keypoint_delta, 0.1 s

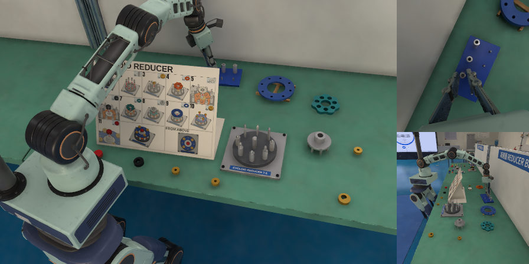R -29 970 1257, 21 97 10, 44 0 -90, 23. Base. Camera 1024, -6 74 67, 100 8 0

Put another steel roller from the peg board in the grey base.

R499502499513500481492500523
